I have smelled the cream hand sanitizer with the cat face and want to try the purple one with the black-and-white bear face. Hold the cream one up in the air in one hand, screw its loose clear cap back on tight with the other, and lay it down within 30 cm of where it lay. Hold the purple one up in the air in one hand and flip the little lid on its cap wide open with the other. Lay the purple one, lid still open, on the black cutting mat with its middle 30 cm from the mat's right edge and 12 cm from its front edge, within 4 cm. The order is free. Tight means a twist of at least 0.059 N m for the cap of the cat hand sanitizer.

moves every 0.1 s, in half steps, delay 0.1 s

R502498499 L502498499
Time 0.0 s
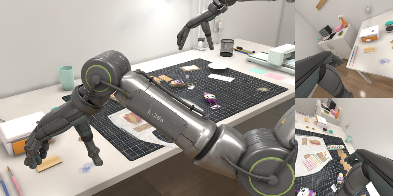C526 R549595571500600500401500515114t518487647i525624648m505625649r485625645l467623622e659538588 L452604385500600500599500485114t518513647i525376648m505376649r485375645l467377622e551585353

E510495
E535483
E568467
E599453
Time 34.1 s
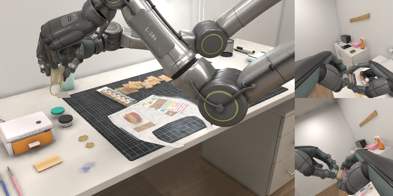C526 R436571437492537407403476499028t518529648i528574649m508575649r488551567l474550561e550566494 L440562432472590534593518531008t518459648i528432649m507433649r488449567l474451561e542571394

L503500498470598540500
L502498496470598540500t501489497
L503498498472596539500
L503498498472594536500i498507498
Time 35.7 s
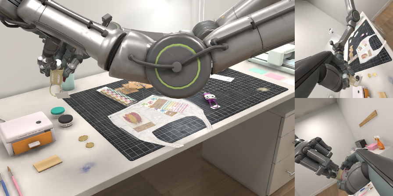C526 R436571437492537407403476499028t519529648i528574649m508575649r488551567l474550561e550566494 L439563432470589535446514417008t518459648i528432649m507432648r488449567l474451561e514542367

L504496502468594534500
L507496502471584532500
L508496501479560521500
hold
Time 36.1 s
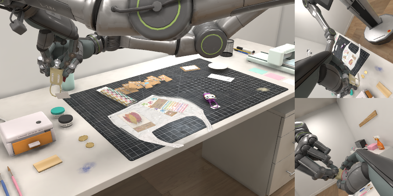C526 R436571437492537407403477499028t519529648i528574649m508575649r488551567l474550561e550566494 L439563432471589536412489455008t518458648i528432649m507432648r488449567l474451561e508522379

hold
hold
hold
Lt501490497m500503499
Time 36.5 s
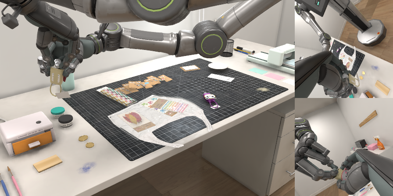C526 R436571437492537407403476499028t519529648i528574649m508575649r488551567l474550561e550566494 L439562432471589535408485463008t518458648i528432649m507432648r488449567l474451561e507515383

L508498501500498500500t500495499i499503499m500502500
L508498501500496500500t500501500i500499500m500501500
Lm500499500
L509500498500490497500t500501500
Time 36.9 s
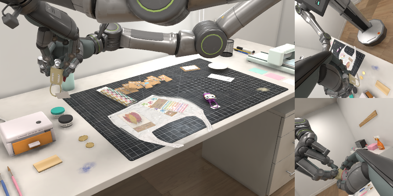C526 R436571437492537407403476499028t519529648i528574649m508575649r488551567l474550561e550566494 L439562432471589535408485462010t518459648i528431650m507432649r488449567l474451561e507515383

L507498500510468487500t500501500i500499500m500499500
L507498500520440477500t500502500m500498500
L508498497527420469500t500505500i500494500m500494500r500501501l500500501
L508498497531408464500t500506500i500490500m500492500r500501502l500501502
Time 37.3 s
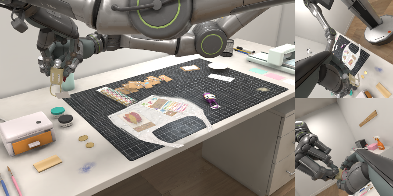C526 R436571437492537407403476499028t519529648i528574649m508576649r488551567l474550561e550566494 L439562432471589534417495444014t518461648i529430649m507430649r488449567l474451561e508521379

Rt500521495i499493498m499488496 L506496498532404463500i499490499r500502507l501502506
L507496500534404462500t500502500i499495500r500501505l501501504
L507496500535404463500i500501500l501503504
L507496500535404463500r500500502l501502504
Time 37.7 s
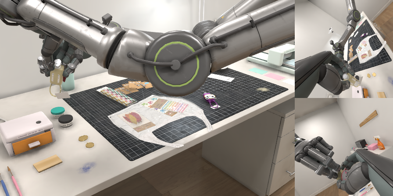C526 R436570437492537407403476499028t519529648i529574649m508576650r488551567l474550561e550566494 L439562432471590534459520411027t518466648i528420649m507422649r488451573l474452566e514541368

L506498498533404465500r500500502
L504496499533406465500r500500502
L504496499532406466500r500500502l500499501
L506496501532408466500r500500502l500499501
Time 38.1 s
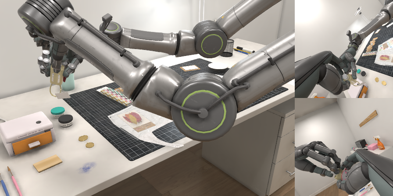C526 R436571437492537407403476499028t519529648i529574649m508576650r488551567l474550561e550566494 L440562431472590534516539409026t518466648i528422649m507422649r488451575l475455569e524559362

L506496501530408467500r500500502l500499501
L504496502530408467500
L504496502530408467500r500501501
L504496502530406467500r500501501
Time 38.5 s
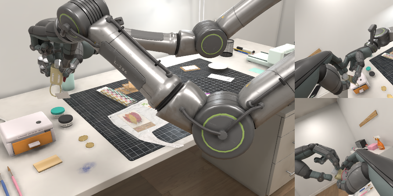C526 R436571437492537407403476499028t519529648i529574649m508576650r488551567l474550561e550566494 L440562431472589535565544438026t518466648i528422649m507422649r488451577l474454570e534570365

L504496502531402464500r500501501
L504496502532398463500
L504496502532394460500t500496500i500503500m501503500
L504496502534390459500t500495500i500505500m501505500
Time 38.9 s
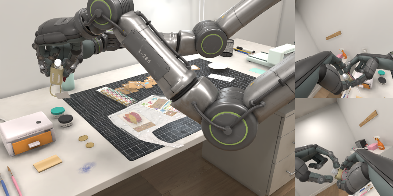C526 R436571437492537407403476499028t519529648i529574649m508576650r488551567l474550561e550566494 L440562432472589536594534490026t518466648i528422649m507422649r488452578l474453570e541575378

L502494503529400463500t500495500i500505500
L504494502517432477500t500495500i500505500m500505500
L503496500t500495500i500505500m500505500
L503498498500490497500t500495500i500505500m500505500
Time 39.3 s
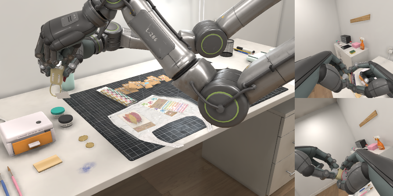C526 R436571437492537407403476499028t519529648i529574649m508576650r488551567l474550561e550566494 L440562432471589536590513541014t518460648i528429649m508428649r488452578l474453570e542571393

L502498499495512504500t499500500i500506500m500500499
L503498498485544517500t500496498i499502499m499502498
L503498498476572528500t501491497i499503498m499504498r500500497l501500498
L503498498469590536500t501487496i499503498m500506498l501499497
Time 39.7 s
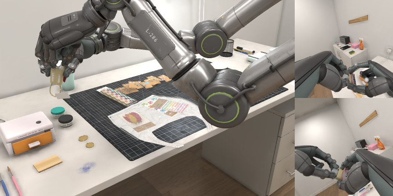C526 R436571437492537407403476499028t518529648i529574649m508576650r488551567l474550561e550566494 L440562432471589535593518530011t518459648i528431650m507429649r488452578l474453570e542571393

L502498496469598539500i499505498r500500496
L502498496469598539500m500505498r500500496l501499497
L502498496471598537500l500500497
L502496496472596536500r500500497l500500497
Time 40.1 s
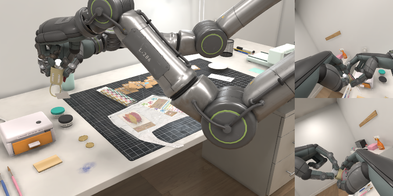C526 R436571437492537407403476499028t519529648i529574649m508576650r488551567l474550561e550566494 L440562432471590533589538474009t518457648i528431649m508430649r488452573l475452567e541575379

L500496497472594536500r500499497l500500497
L500496497474594535500
L500496497474592535500r500499497l500499497
L502496499474592535500
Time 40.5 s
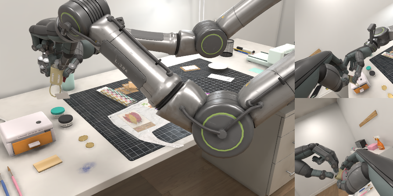C526 R436571437492537407403476499028t518529648i529574649m507576650r488551567l474550561e550566494 L440562432471590533554544428009t518457648i528431649m507430649r489451570l475452563e534570366

L502496499474592535500r499499497
L500494500472594536500l500499499
L500494500472596536500
L501494502469598536500r500498499
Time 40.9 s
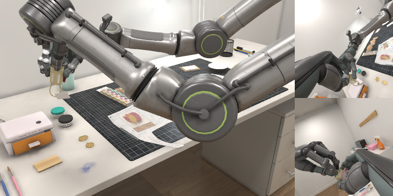C526 R436571437492537407403476499028t518529648i529574649m507576650r488551567l474550561e550566494 L440562431470589534501536407009t518457648i528431649m507430649r488451567l474451561e525559362

L503494500469600536500
L504494502468600537500
L504494502468598537500
L505494504468596537500
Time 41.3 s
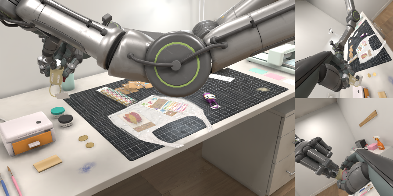C526 R436571437492537407403477499028t518529648i529574649m507576650r488551567l474550561e550566494 L439562431470589535445514417009t519457648i528431649m507430649r488449567l474451561e514541367

L505494504469596536500
L507494502471586532500
L508494501480560520500
Lt499490497i498507498
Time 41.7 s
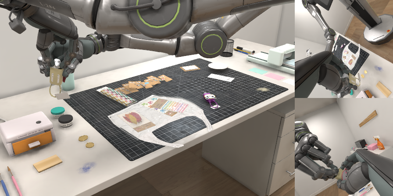C526 R436571437492537407403477499028t519530648i529575649m507576650r488551567l474550561e550566494 L439562432471589536411489455009t519457648i529430649m507430649r488449567l474451561e508521379

hold
hold
Rt499520494m499487494
Lt499491497i499506498m500504499
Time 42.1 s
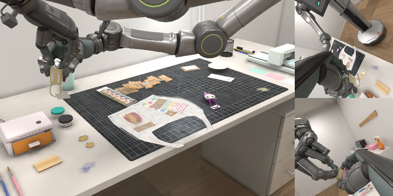C526 R436570437492537407403477499028t519530648i529575649m507576650r488551567l474550561e550566494 L439562432472589535408485463009t518457648i528430649m507430649r488449567l474451561e507514383

L510496500t500496499i500503499m500502499
L510496500500498500500t501500500i500499500m500500499
L510496500500496500500t500501500m500499500
L509496498502494499500i499499500
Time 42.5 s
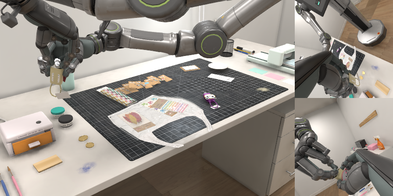C526 R436570437492537407403477499028t519530648i528575649m507576650r488551567l474550561e550566494 L439562432472589535408485463011t519458648i529429649m507429649r488449567l474451561e507514383

L509498498507476492500t499501500m500499500
L509498498517450482500t500502500i500498500m500498500
L509498498524428472500t500506500i500495500m500495500r500501502l500501502
L508498497530414467500t500507500i500493499m500495500r500503504l500502504
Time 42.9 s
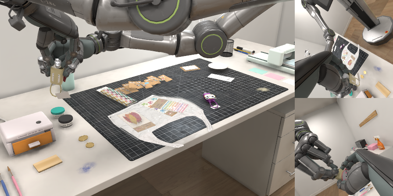C526 R436571437492537407403476499028t518529648i528574649m507576649r488551567l474550561e550566494 L439562432471589534415492447015t518460648i528427650m507427649r488449567l474451561e508520380

L506498495532408463500i500495499m500496500r500502507
L508500497534404462500i500498500r500501505l501502506
L506498498534404462500i500501500r500500503l501501505
L507498500533404465500r500500502l501501505
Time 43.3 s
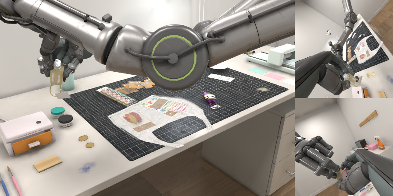C526 R436571437492537407403476499028t518529648i528574649m507575649r488551567l474550561e550566494 L439562432471590534454518413026t518466648i528421649m507423649r488451573l474453567e513539369

L506498501533404465500i500501500r500500502l501500502
L506498501533406465500r500500502l501500502
L506498501533406465500r500500502
L506496501532408466500r500500502l500500501
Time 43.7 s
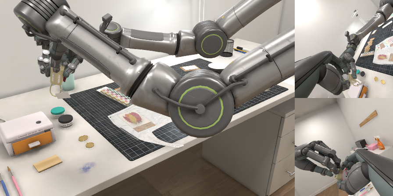C526 R436571437492537407403476499028t518529648i528574649m507575649r488551567l474550561e550566494 L440562431472590534510538408026t518466648i528422649m507422649r488452576l475454570e523557362

L506496501530408467500r500500502
L504496502530408467500
L504498502530408467500r500501501
L502498503530408467500
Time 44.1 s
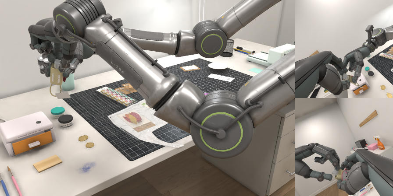C526 R436571437492537407403476499028t518529648i528574649m507575649r488551567l474550561e550566494 L440562431472590535561544434026t518466648i528422649m507422649r488452578l475454571e533569365

L502498503529404465500
L502496503531400464500
L504496502531396461500t500499500i500502500m500502500
L504496502532392460500t500496500i500505500m500505500
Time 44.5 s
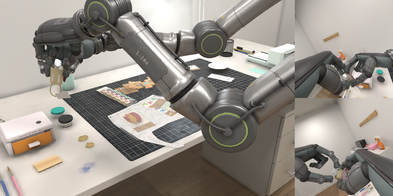C526 R436571437492537407403476499028t518529648i528574649m507575649r488551567l474550561e550566494 L440562432472589536592535484026t518466648i528422649m507423649r488452578l475454571e540575377

L504496502532392460500
L501494502523418470500t500496500i500505500m500505500
L503496500t499496500i500505500m500505500
L502496499501484494500i500505500m500505500
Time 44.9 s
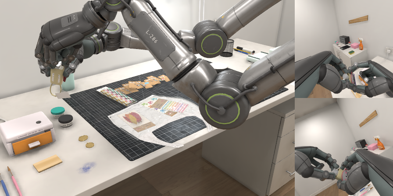C526 R436571437492537407403476499028t518529648i528574649m507575649r488551567l474550561e550566494 L440562432471589536591514539016t518461648i528428649m507428649r488453578l475454571e542572392

L503498498497502500500t500496500i500505500m500505500
L502498499490528510500t500499500i500501500m500501500
L502498499481554522500t501494498i499502498m500502498r500499499l500500499
L503500498475576529500t501489496i499505497m500504497r500500496l501500497
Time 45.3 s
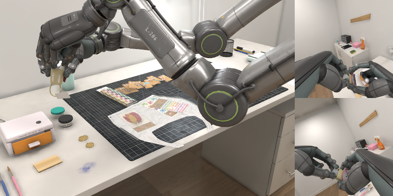C526 R436571437492537407403476499028t518529648i528574649m507575649r488551567l474550561e550566494 L440562432471589535592516535012t518460648i529431650m507431650r488452578l475454571e542571394

L503500498471586535500t501486495i499507497m500506497
L503498498472590536500i499507498r500500496l501499497
L502498496472592536500r500500497l501499497
L502496496474592535500r500500497l501499497
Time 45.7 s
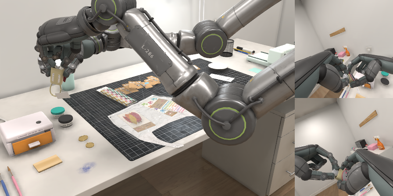C526 R436571437492537407403476499028t518529648i528574649m507575649r488551567l474550561e550566494 L440562432471590533593535486009t518458647i529431649m508431649r488452574l475453567e542575382

L502496496474592535500r500500497l500499497
L503496498474592535500r500499497l500500497
L502496499474592535500r500499497l500500497
L502496499474592535500
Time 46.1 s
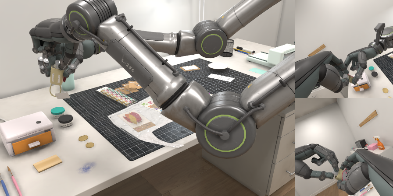C526 R436571437492537407403476499028t518529648i528574649m507575649r488551567l474550561e550566494 L440563432471590533564544437009t518458647i529431649m508431649r489452570l475452564e536572368

L502496499474592535500r499499498l500499498
L502494499474592535500
L502494499473592533500
L502494499473592533500r500498499l500499499
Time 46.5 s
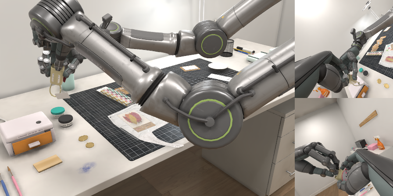C526 R436571437492537407403476499028t518529648i528574649m507575649r488551567l474550561e550566494 L440563432470589534514539409009t518458647i529431649m508431649r488451568l474452561e527563362

L501494502471590535500
L501494502471590535500
L503494500471590535500
L504494502473584531500
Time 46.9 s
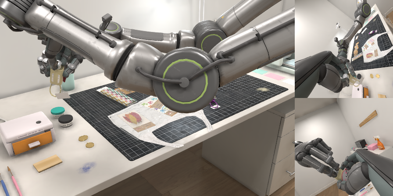C526 R436571437492537407403476499028t518529648i528574649m507575649r488551567l474550561e550566494 L439562432470589535461522411009t519458647i529431649m508432649r488449567l474451561e517547365

L506494501475574527500
L506494501477568525500
L506494501478564524500t496493498i498507498m500502499r499499499l500499500
L506494501478564524500t495492498m500503499
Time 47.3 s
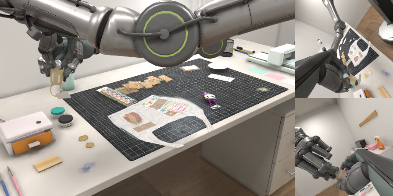C526 R436571437492537407403476499028t518529648i528574649m507575649r488551567l474550561e550566494 L439562432470589535425501434009t522458647i529430649m508433648r488449567l474451561e510531373

L506494501477560523500t495490497i498509497
L507494500483544518500t497492498i499509497m500501500
Lt497491497m500502499
L509496498495510504500t497493498m500501500
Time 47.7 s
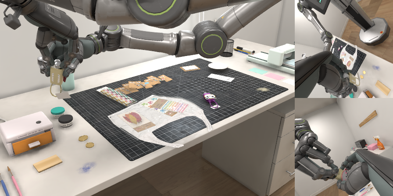C526 R436570437492537407403476499028t519529648i528574649m507575649r488551567l474550561e550566494 L439562432471589535409486461008t520457647i529429650m507433648r488448567l474450560e507517382

L508496497t497491497m500501499
Lt498490496i497510496m500502499
Li497511496
Lt499490497
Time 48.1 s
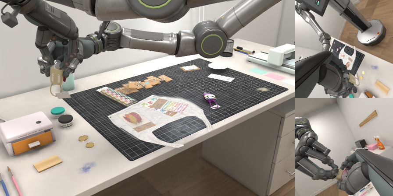C526 R436570437492537407403477499028t519529648i528574649m507575649r488551567l474550561e550566494 L439562432471589535408485463008t518457647i529429649m507433648r488448567l474450560e507514383

Lt500494499i499506499m500501500
L509496498500498500500t500499500i500501500m501500500
L510496497502496499500t500501500i500499500m500499500
hold
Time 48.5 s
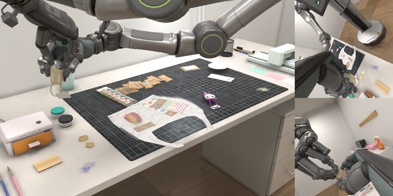C526 R436571437492537407403477499028t519529648i528574649m507575649r488551567l474550561e550566494 L438562432471589535408485463009t518457647i529428650m508433648r488448567l474450560e507514383

L510496497505484494500t500501500i500500499m500498500
L508496497513458485500t500501500m500498500
L508498497521434474500t500505500i500496499m500495500
L506500495529416468500t500508500i499494499m500490500r500503503l501502503
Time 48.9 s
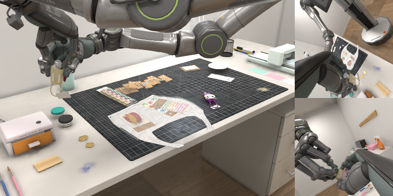C526 R436571437492537407403476499028t519529648i528574649m507575649r488551567l474550561e550566494 L439562432471589534414491450013t518459647i529426650m507431648r488448567l474450560e508518381

L506498495532408463500t500501501i499500500m500496501r501504512l501504511
L508498497534404462500t500497501i499499500m500497501
L507498500535402461500i500499500m500498501l501501507
L507498500528422471500t500495500i500498500m500498500
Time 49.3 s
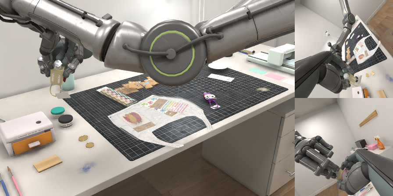C526 R436571437492537407403476499028t518529648i528574649m507575649r488551567l474550561e550566494 L439562431471590533451516415019t518461648i528423649m507425649r488453577l474454570e512537369

Lt500495500
Lt500495500
L504498502503498500500t500499499i500501500m500501500
L502498503495518506500t501495498i499503499m500503499r500500499l500500499
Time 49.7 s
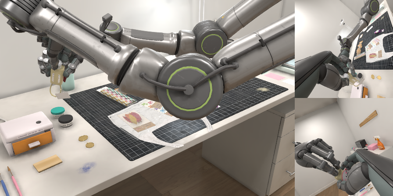C526 R436571437492537407403476499028t518529648i528574649m507575649r488551567l474550561e550566494 L439562431471589534477529407017t518457649i528421649m507423649r489452578l475453571e518550364

L503498500488538514500t501490496i499505498m500505498r500500497l500500497
L501496502483554521500t502486495i499506498m500506498r500500496l501500497
L504494502481562525500l501499497
L505494504479566526500r500500496l501499497
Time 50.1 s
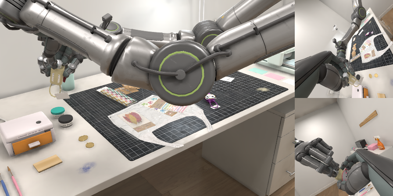C526 R436570437492537407403476499028t518529648i528574648m507575649r488551567l474550561e550566494 L439562431471589535457520412010t518453647i528425648m507427647r489452575l475453568e516544366

L505494504479566526500t500491497i499504499l500500497
L505494504478564524500i499505499r500500497l500500497
L506494501478562524500t498491497r500499497l500500497
L506494501478562524500t497490497i500507499r500499497
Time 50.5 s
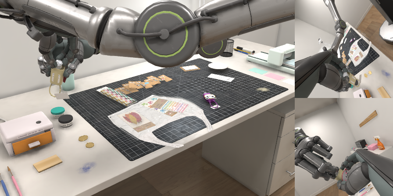C526 R436571437492537407403476499028t517529648i528573648m507575649r488551567l474550561e550566494 L439562432471589535426503433009t521453647i527423649m507429647r489453572l475453565e510531373

L506496501478562524500t496491497r499499497l500499497
L508496501482550519500
Lt496492497i499509497m500499500r499499498
Rm500489496 Lr500498499l500499499
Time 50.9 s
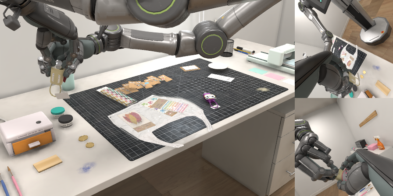C526 R436571437492537407403476499028t517528648i528573648m507575649r488551567l474550561e550566494 L438562432471589535409486460008t521453647i529423649m507430647r488452568l474452562e507516381

hold
Lt495491497i498509498r500498499l500499499
hold
Lt497494498i499506498m500499501
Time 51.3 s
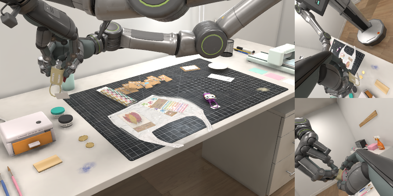C526 R436571437492537407403476499028t517529648i528573648m507575649r488551567l474550561e550566494 L438562432471589535409485463008t520452647i529423649m507430646r488449567l474451561e507514383

L512496499t502499499i500502499m500500501r500501500
Lt503501500i500500499m500499500l500500501
Li500499500
Lt501500500i500499500m500498500
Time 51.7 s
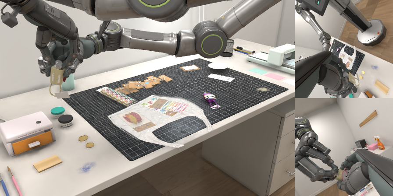C526 R436571437492537407403476499028t517529648i528574649m507575649r488551567l474550561e550566494 L438562432471589535409485463011t519454647i529422649m507430646r488450567l474450561e507514383

Lt501500500i500499500m500498500
Lt501503500i500496500m500495500
Rt502521495i498493498 Lt500513500i499492500m500490501r500502503l500500502
Lt499519500i499490500m501487502r500502507l501503504
Lt498516501m501489502r500500506l501502504
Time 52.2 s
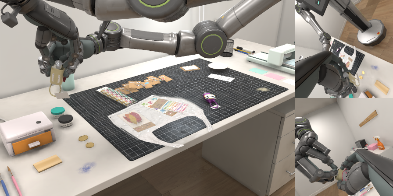C526 R436571437492537407403476499028t517529648i528574649m507575649r488551567l474550561e550566494 L438562432471589535408485463020t520458647i529417649m507424647r488451568l473450562e507514383

Li500497500r500500504l501502506
Li500501500m500498501r500500502
Li500502500r500500502l501501505
L509496498i500503500r500500502l500500502
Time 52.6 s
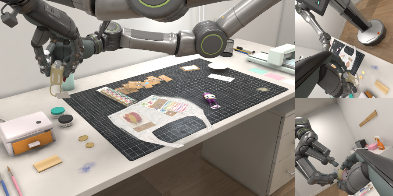C526 R436571437492537407403476499028t518529648i527574649m507575649r488551567l474550561e550566494 L438562432471589535408485463044t518474648i528411649m508413649r488452574l474453568e507514383

Lr500500502l500500502
L510494497r500500502l500500501
L512490496502496499500r500500502
L514484492503492498500r500500502
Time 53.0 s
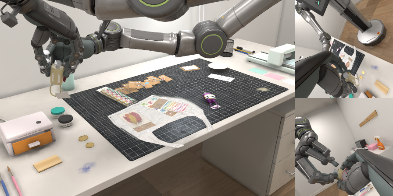C526 R436571437492537407403476499028t518529648i527574649m507575649r488551567l474550561e550566494 L438562432471589535409485463043t518475648i528414649m507414649r488452577l474453571e507514383

R505498504 L514476489505484494500
R507500512501500502500 L517468487508478491500
R509504528505500504500 L518464484510472490500
R514510555509502506500 L519464483512468489500
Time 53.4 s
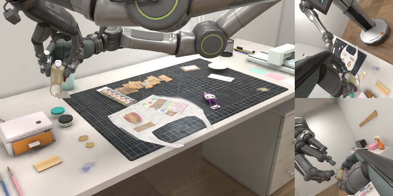C526 R436571437492537407403476499028t518529648i527574649m507575649r488551567l474550561e550566495 L439559431471589535411488456043t518475648i528414649m507414649r488452578l474454571e507519379

R521516580515502506500 L519464485512466486500
R526522603519502508500 L517466487512464486500
R533526619522502509500 L514468489512466486500
R537530625524502509500 L513474490512468486500
